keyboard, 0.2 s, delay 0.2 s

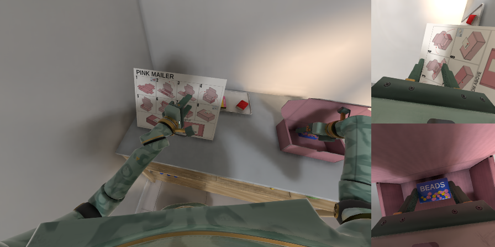R 606 525 321, 12 89 44, 97 0 -26, 74. L 11 353 357, 51 5 86, 1 100 -6, 44. Base. Camera 1356, 0 81 58, 100 0 0

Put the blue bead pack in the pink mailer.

R> d1 f9 w1 x4
